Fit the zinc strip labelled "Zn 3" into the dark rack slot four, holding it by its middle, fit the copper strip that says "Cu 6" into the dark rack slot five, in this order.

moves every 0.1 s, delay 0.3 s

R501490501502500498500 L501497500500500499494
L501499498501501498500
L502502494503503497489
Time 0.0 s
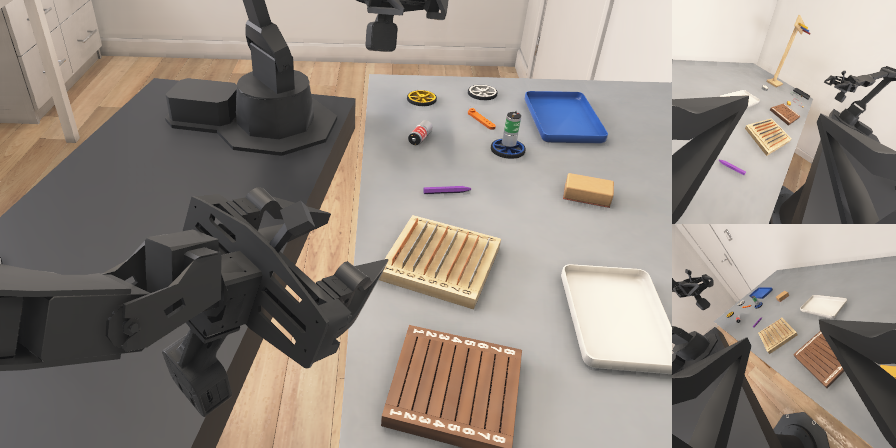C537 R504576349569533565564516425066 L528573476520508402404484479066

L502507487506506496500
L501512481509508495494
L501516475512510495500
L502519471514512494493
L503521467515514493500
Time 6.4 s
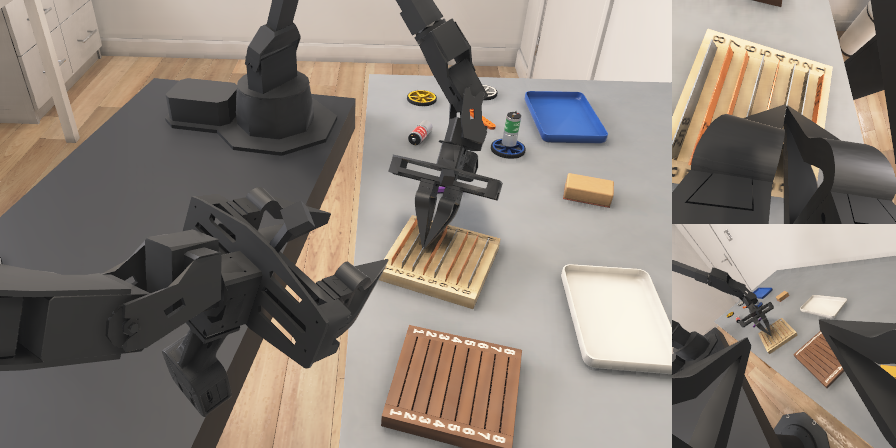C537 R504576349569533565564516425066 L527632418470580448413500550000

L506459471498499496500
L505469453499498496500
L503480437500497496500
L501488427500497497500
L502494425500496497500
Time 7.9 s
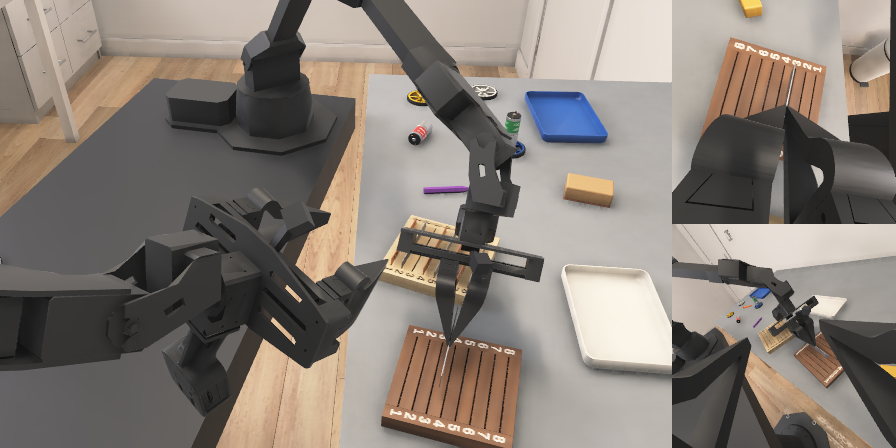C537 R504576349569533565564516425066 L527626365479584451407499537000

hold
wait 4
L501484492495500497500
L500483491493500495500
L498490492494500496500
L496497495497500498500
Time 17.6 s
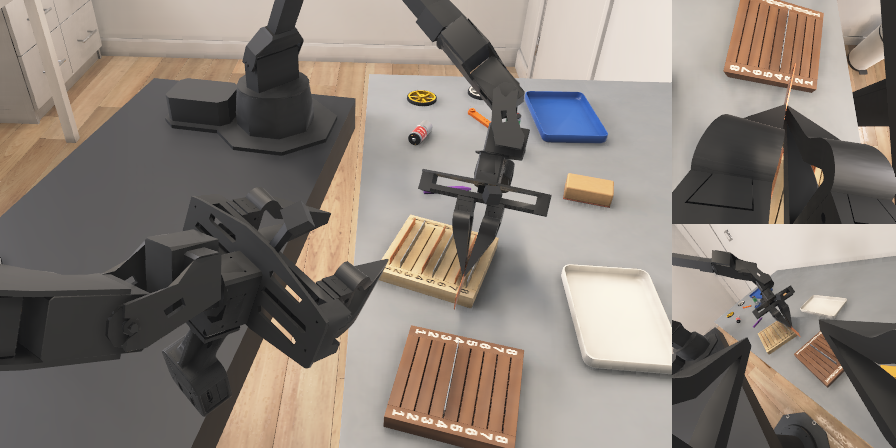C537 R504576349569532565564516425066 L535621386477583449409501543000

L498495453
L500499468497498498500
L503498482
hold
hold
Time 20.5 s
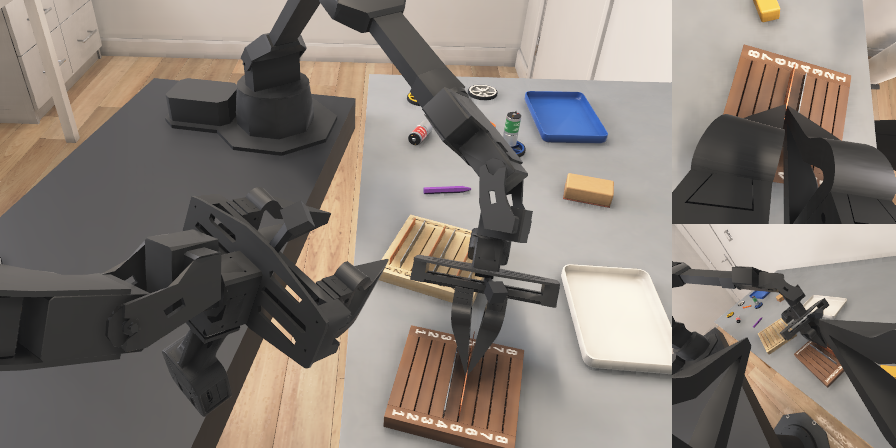C537 R504576349569532565564516425066 L532629362483584449407503536000

L499496497
L503494496498500500500
L507492494497499499500
L509490494
L509489493
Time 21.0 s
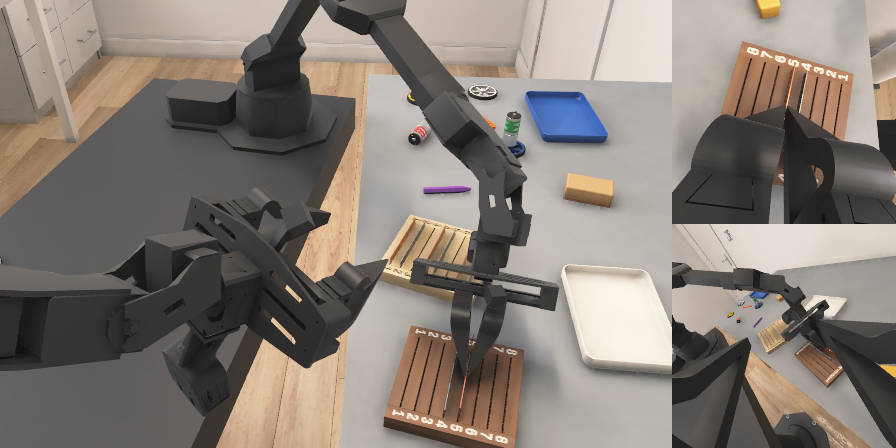C537 R504576349569532565564516425066 L532631362483585450407503536000

L506489491497500498500
L504488491
L504485492495500498500
L504482494493499498500
L504483495492499499500
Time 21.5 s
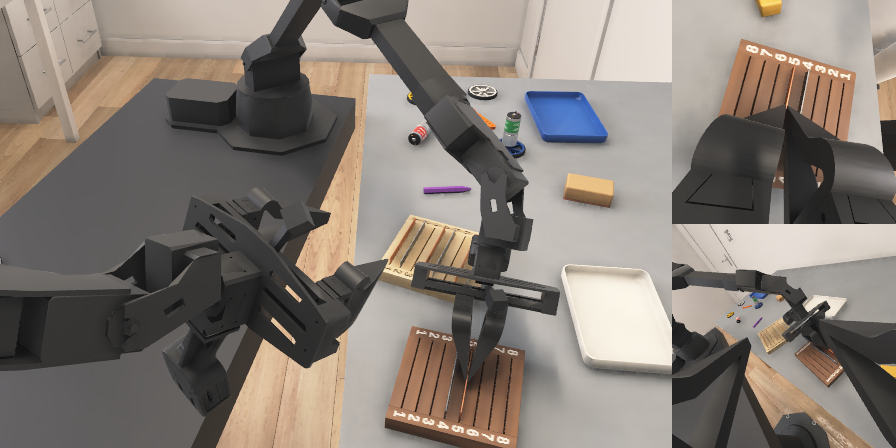C537 R504576349569532565564516425066 L532632361483585449407503536000

R501491501 L503485498
L503490499496499500500
L501496499498500500500
L501497499498500500500
hold
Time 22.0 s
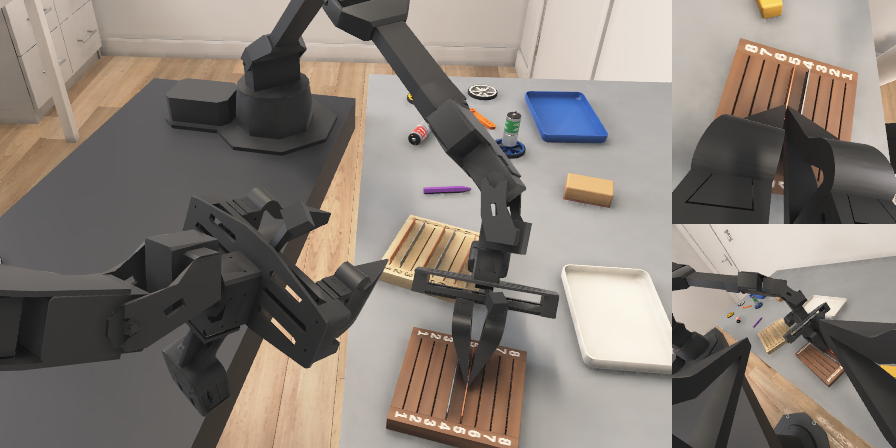C537 R504576349569532565564516425066 L532633361482582446407503536000

hold
hold
hold
hold
L503493498499500499510
L504489496498500498509
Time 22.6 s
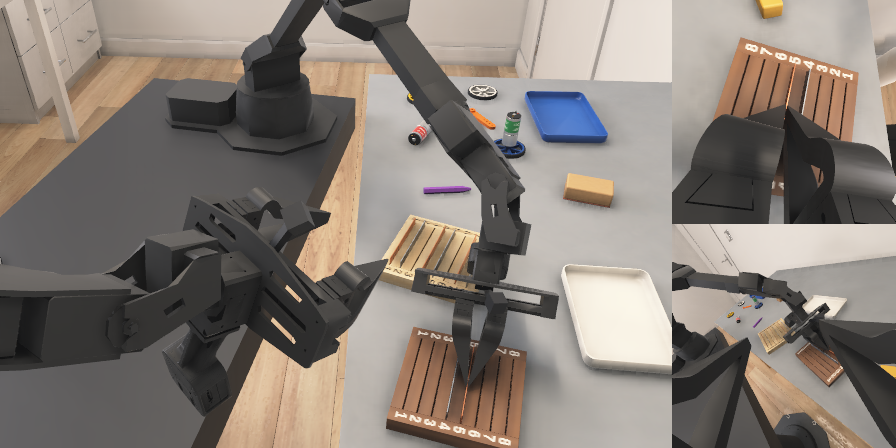C537 R504576349569532565564516425066 L532633361482582445407503536000

L504488496
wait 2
L506473493496499497500
L508459492495499497500
L508446497
L509434504495499497500
L512425513
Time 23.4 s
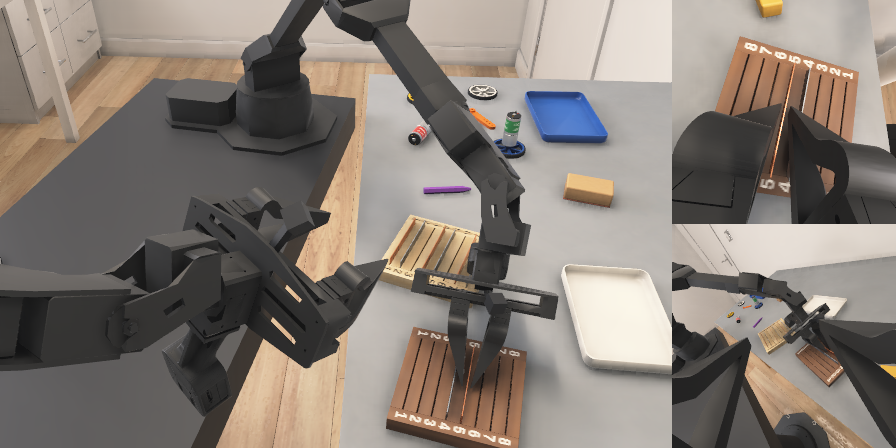C537 R504576349569532565564516425066 L532633361482582446407503536008

L515426524497499497540
L515431529498499498540
L513435530498499498540
L509444524497499498528
L506453517
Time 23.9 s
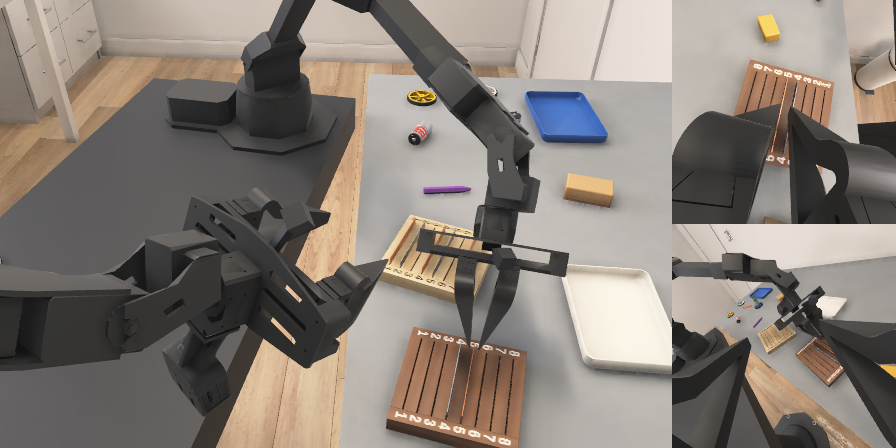C537 R504576349569532565564516425066 L534617365482582446407504536023

L503465510
L502473505
hold
hold
hold
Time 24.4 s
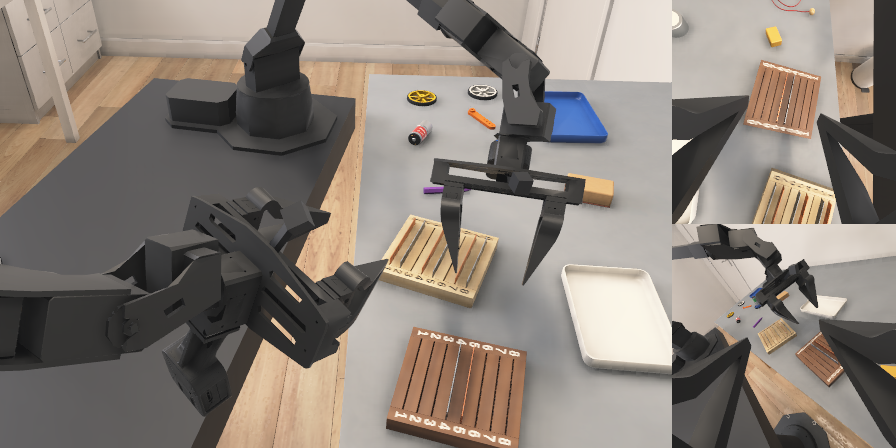C537 R504576349569532565564516425066 L537605373483582446407504536066

hold
hold
hold
hold
hold
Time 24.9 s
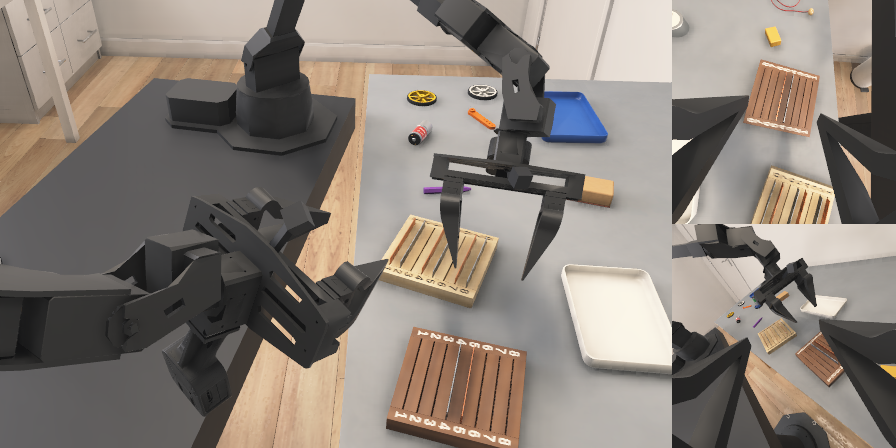C537 R504576349569532565564516425066 L537605374482582446407503536066

hold
hold
hold
hold
hold
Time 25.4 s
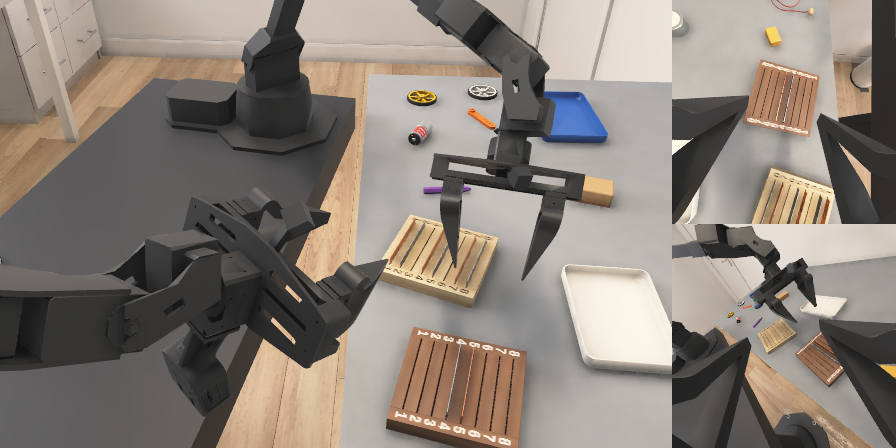C537 R504576349569532565564516425066 L537605374482582446407503536066

done
